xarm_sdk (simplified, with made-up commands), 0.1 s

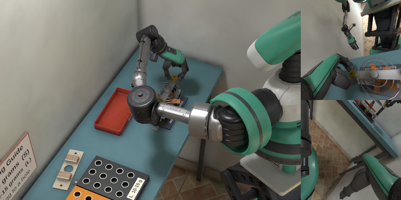R 262 -200 693, 0 0 -100, 70 71 0, 96, tips 15 -12 123, 21 106 124, 4 106 125, -12 107 122, -28 104 102. L 507 82 920, 0 -1 -100, 53 85 0, 26, tips 15 -26 125, 24 -67 125, 6 -67 125, -10 -41 63, -22 -40 59. Base. Camera -554 938 2123, 59 -41 -70, -57 -82 0
right.set_servo_cartesian([261.5, -199.7, 693.1, -180.0, 0.3, 135.2])
right.set_gripper_position(850)
right.move_thumb(15.0, -12.0, 123.1)
right.move_index(21.1, 105.7, 124.2)
right.move_middle(4.0, 106.3, 125.3)
right.move_ring(-12.5, 106.7, 121.6)
right.move_little(-28.1, 104.4, 102.2)
left.set_servo_cartesian([507.0, 82.3, 920.5, -179.8, 0.4, 147.9])
left.set_gripper_position(227)
left.move_thumb(15.3, -26.2, 124.7)
left.move_index(23.5, -66.8, 125.3)
left.move_middle(6.0, -66.9, 125.4)
left.move_ring(-9.8, -40.6, 63.1)
left.move_little(-21.7, -39.5, 58.6)
base.move(0.0, 0.0, 0.0)

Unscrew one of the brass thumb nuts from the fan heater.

right.set_servo_cartesian([261.4, -199.9, 693.1, -180.0, 0.3, 135.2])
right.move_thumb(14.9, -12.0, 123.1)
right.move_middle(3.9, 106.3, 125.3)
right.move_ring(-12.6, 106.7, 121.6)
right.move_little(-28.2, 104.3, 102.2)
left.set_servo_cartesian([507.2, 82.3, 921.1, -180.3, 0.4, 125.4])
left.set_gripper_position(158)
left.move_thumb(15.3, -32.2, 124.7)
left.move_index(23.6, -61.8, 125.3)
left.move_middle(6.0, -61.9, 125.4)
left.move_ring(-9.8, -40.6, 66.4)
left.move_little(-21.5, -39.6, 59.0)
base.move(0.0, -0.1, 0.0)
